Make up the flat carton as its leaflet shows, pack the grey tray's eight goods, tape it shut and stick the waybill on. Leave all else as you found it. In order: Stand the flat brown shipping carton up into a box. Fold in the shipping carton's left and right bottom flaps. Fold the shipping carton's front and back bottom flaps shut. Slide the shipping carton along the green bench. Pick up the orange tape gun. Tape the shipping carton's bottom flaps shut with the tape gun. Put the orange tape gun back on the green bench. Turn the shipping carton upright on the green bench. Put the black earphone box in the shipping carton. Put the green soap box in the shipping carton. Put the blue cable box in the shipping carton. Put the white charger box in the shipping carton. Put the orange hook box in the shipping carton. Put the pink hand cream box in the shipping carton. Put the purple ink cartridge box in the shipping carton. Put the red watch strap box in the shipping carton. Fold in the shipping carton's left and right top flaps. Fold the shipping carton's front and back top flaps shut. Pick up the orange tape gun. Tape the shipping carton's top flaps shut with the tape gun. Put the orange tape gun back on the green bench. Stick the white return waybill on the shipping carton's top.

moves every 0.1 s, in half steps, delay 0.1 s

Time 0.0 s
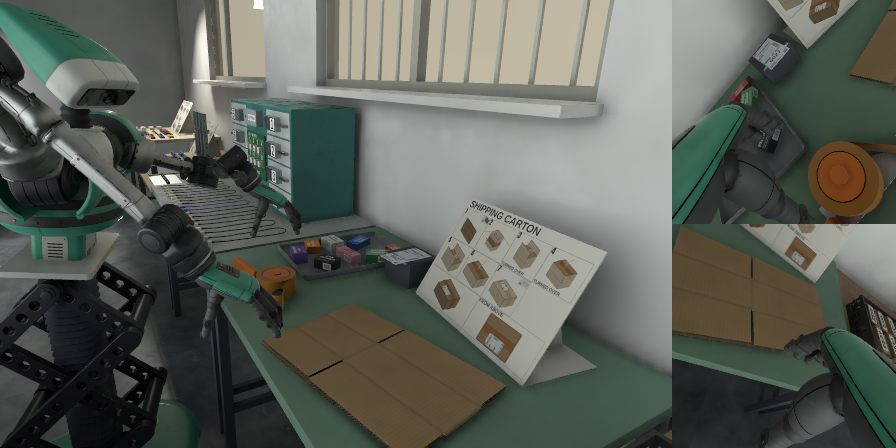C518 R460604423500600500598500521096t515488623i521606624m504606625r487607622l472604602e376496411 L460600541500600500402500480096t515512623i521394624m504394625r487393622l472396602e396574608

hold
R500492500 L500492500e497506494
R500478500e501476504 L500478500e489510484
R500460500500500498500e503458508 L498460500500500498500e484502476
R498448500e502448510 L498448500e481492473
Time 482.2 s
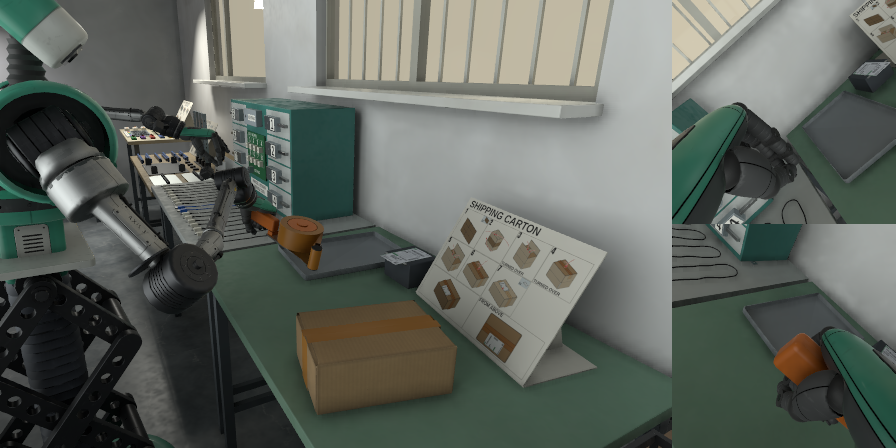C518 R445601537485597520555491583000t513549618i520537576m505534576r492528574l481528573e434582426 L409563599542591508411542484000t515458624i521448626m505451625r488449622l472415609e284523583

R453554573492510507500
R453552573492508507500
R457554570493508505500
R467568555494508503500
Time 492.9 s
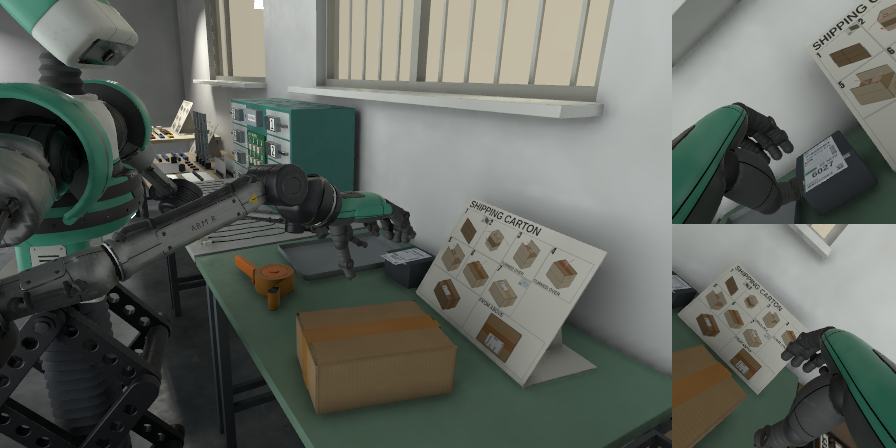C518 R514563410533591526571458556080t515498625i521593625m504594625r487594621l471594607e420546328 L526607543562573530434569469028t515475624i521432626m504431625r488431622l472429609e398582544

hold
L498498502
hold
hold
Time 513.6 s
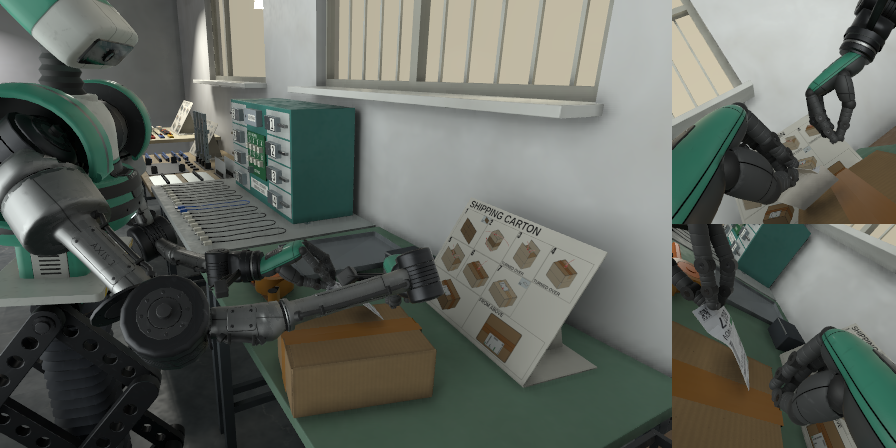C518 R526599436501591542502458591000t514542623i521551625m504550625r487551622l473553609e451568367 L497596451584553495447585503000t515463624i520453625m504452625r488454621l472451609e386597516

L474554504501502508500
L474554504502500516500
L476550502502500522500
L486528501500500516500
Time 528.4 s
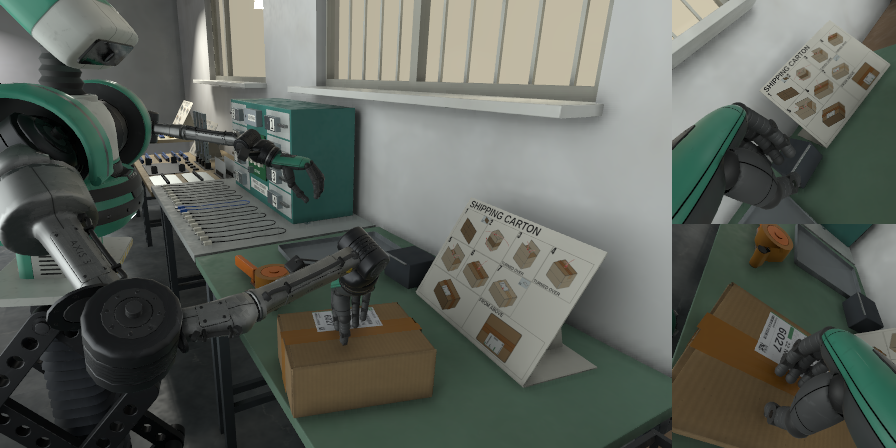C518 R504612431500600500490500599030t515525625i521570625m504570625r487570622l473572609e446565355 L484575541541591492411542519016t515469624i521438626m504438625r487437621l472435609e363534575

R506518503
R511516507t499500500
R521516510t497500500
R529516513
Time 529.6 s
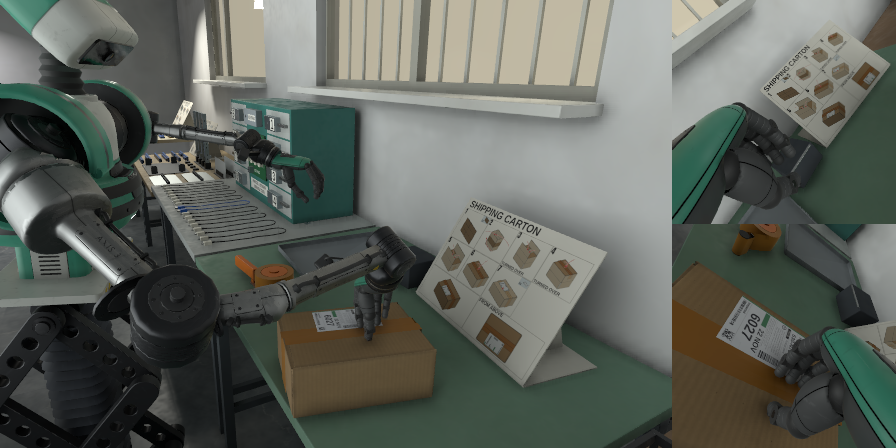C518 R515612437499600500490500599026t513527624i521568625m504568625r487570622l473572609e453565366 L484575541541591492411542518016t515469624i521438626m504438625r487437621l472435609e363534575

R498474500t501496501m500501500
R498490498
hold
hold
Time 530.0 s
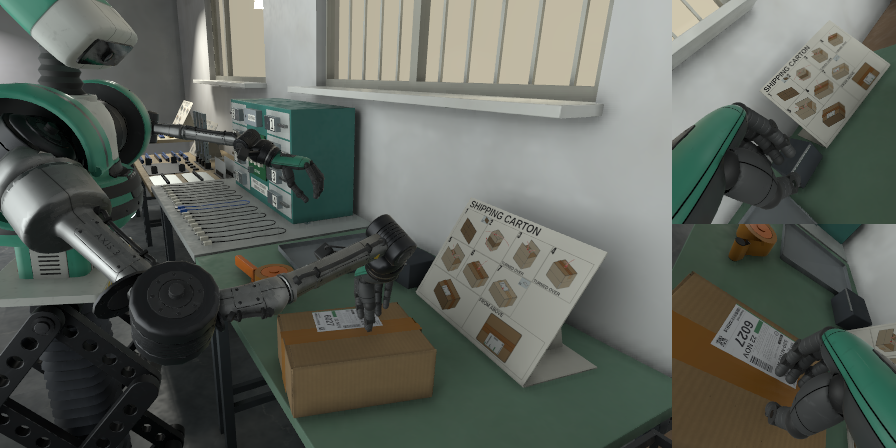C518 R514608437500600500490500599029t515525624i521569625m504569625r487570622l473572609e454564365 L484575541541591492411542519016t515469624i521438626m504438625r487437621l472435609e363534575

R500458500500502500500t500497500i500503500m500503500r500503500l500503500 L502498500t500503500i500497500m500497500r500498500l500497500
R498418496502504498500t500491500i500508500m500509500r500508500l500509500 L500496500t500508500i500491500m500492500r500492500l500492500e500512498
R498422484506514497500t500486500i500513500m500514500r500512500l500512500 L498494500t500513500i500487500m500487500r500488500l500488500e496518498
R497452472512526497500t500483500i500516500m500516500r500514500l500515500 L498494500t500516500i500484500m500484500r500484500l500484500e496518498
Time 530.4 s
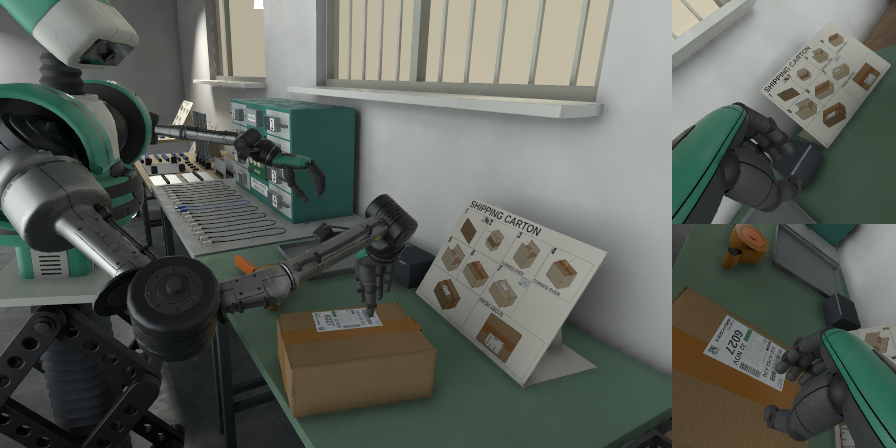C518 R515597437501600501493499600041t515519624i521575625m504575625r487576622l473578609e454562364 L484574541541591492411542518027t515474624i521432626m504432625r487432621l472430609e363535575

R497468468515532495500t500482500i500517500m500517500r500517500l500515498 Lt500517500i500483500m500483500r500483500l500483500e500512498
R499468466514532495500t500482500i500517500m500517500r500518499l500513496 L500494498t500518500i500483500m500483500r500483500l501487499
R497470468514532495500t501483499i500514500m500517500r500518499l501509496 L498496500t500518500i500483500m500483500r500484500l501489497
R497470468515532495500m500512500l500508496 L498494502t500518499i500483499m500483500r500484500l500490496
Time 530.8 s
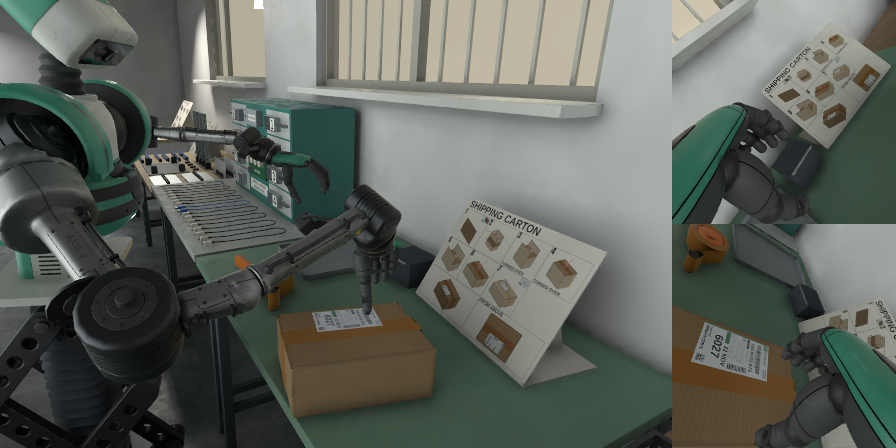C518 R515589430506599510516489598087t515496625i521598626m504597625r487598622l472596606e447560353 L484573541541591492411542518071t515496625i521410626m504410626r487410622l473409609e362538575

R497470468515532495500t500495499i500505499r500506500l499507496 L500494500t500513498i500488498m500486499r500486500l500491496
R497470468515532495500i500503499 L500494500i500494498l499492496
R497472468513532495500e457466450 L500494500l499494497
R499472466513532495500 L500494500
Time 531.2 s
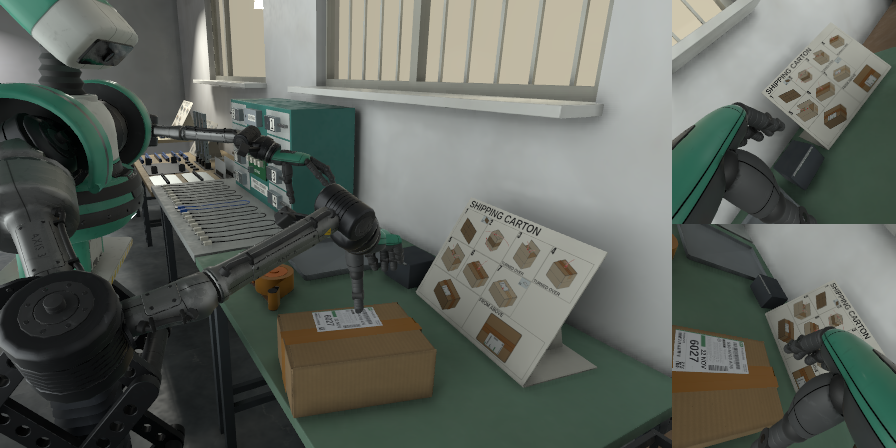C518 R515583423514597518538478590096t515488623i521605624m504606625r487607622l472602604e438557342 L484572541541591492411542519096t515511623i521398625m503394625r487394622l472398604e362537575

R499470466515532495500
R497470468515532493500 L500494500
R497470468513532493500 L500494500
R497470466513534495500 L498494500
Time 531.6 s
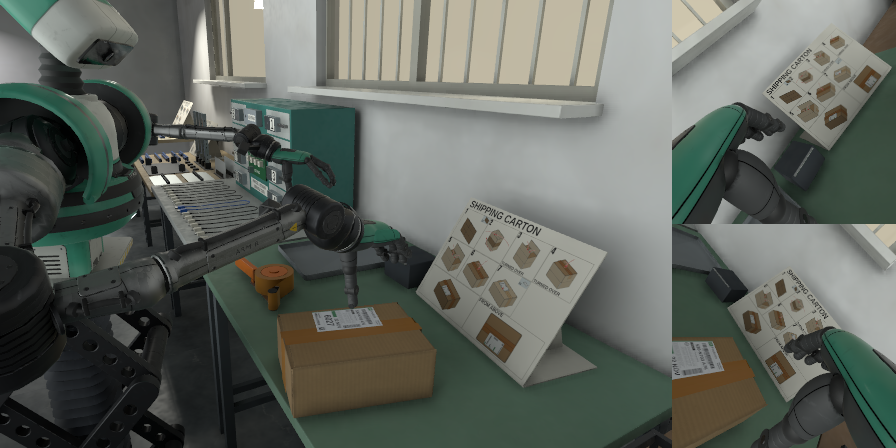C518 R515576416524594524557467575096t515488623i521606624m504606625r487607622l472602604e429547332 L484571541541591492411542518096t515512623i521399626m503394625r487393622l472396602e362536575

R499470466514534495500 L498494500
R497472470514530495500 L500494500
R496482484508516497500
hold
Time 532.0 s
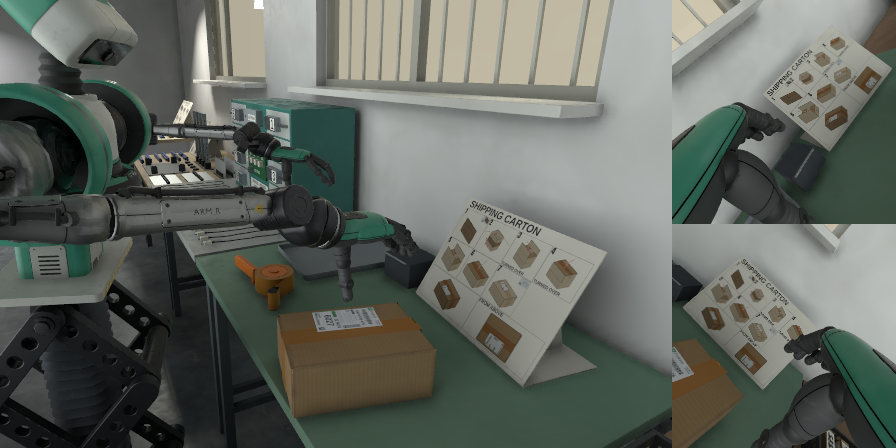C518 R514570410533591526570458557096t515488623i521606624m504607625r487607622l472602604e422523326 L484570541541591492411542519096t515512623i521399626m503394625r487393622l472396602e362536575

hold
hold
hold
hold
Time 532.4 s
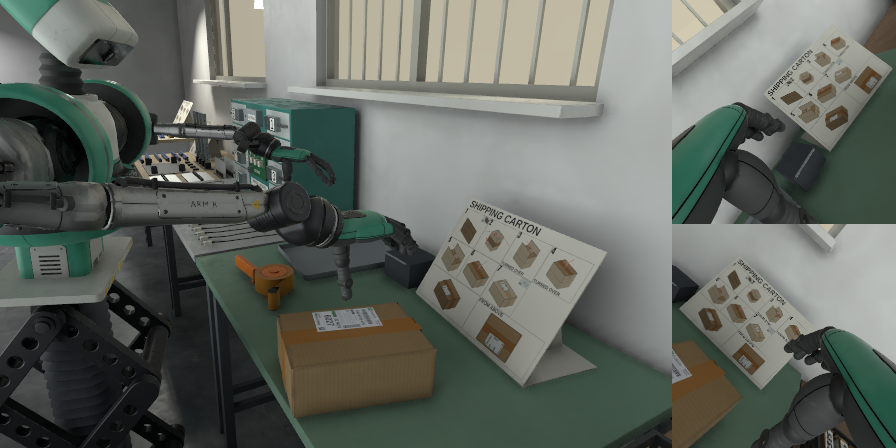C518 R514570410533591526571458557096t515488623i521606624m504607625r487607622l472602604e421519326 L484570541541591492411542518096t515512623i521399626m503394625r487393622l472396602e362536575

L496500500
R498500500 L496498500
hold
hold
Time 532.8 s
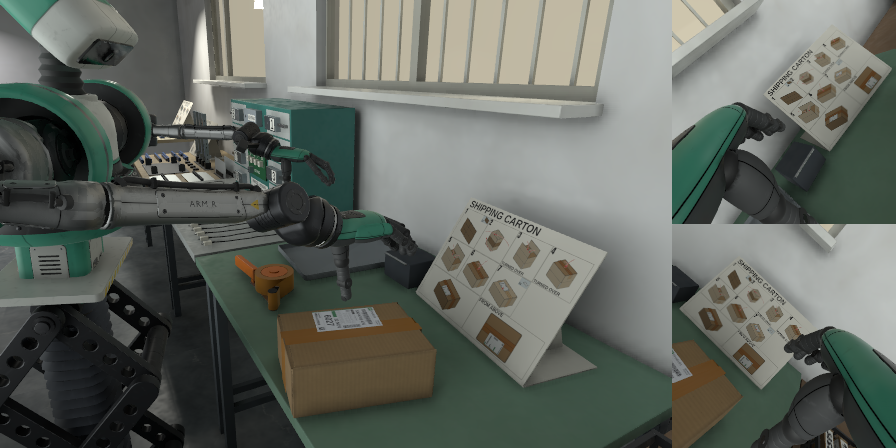C518 R514570410533591526571458557096t515488623i521606624m504607625r487607622l472602604e421519326 L484570541541591492411542518096t515512623i521399626m503394625r487393622l472396602e362537575

hold
hold
L498500500
hold
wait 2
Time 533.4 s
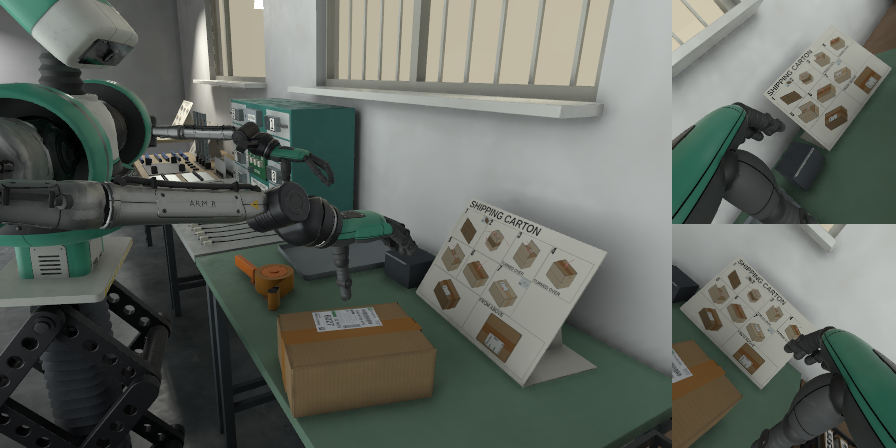C518 R514570410533591526571458557096t515488623i521606624m504607625r487607622l472602604e421519326 L484570541541591492411542518096t515512623i521399626m503394625r487393622l472396602e361538575

hold
hold
hold
hold
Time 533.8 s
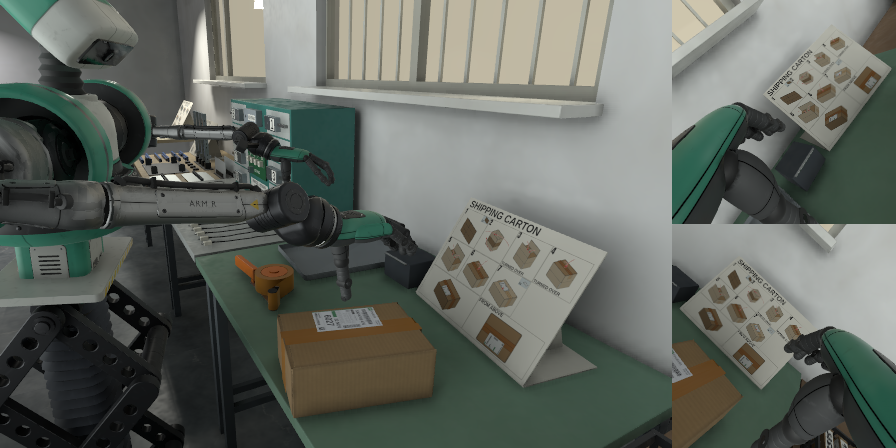C518 R514570410533591526571458557096t515488623i521606624m504607625r487607622l472602604e421519326 L484570541541591492411542518096t515512623i521399626m503394625r487393622l472396602e361538575

hold
hold
hold
hold
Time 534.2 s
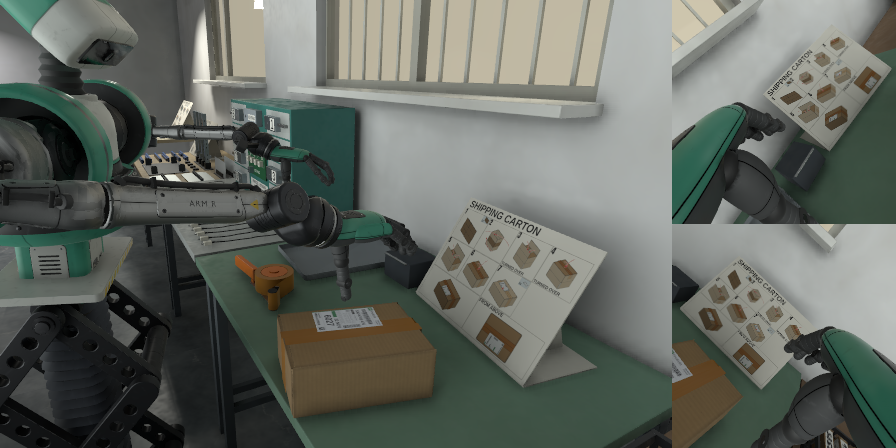C518 R514570410533591526571458557096t515488623i521606624m504607625r487607622l472602604e421519326 L484570541541591492411542518096t515512623i521399626m503394625r487393622l472396602e361538575

done
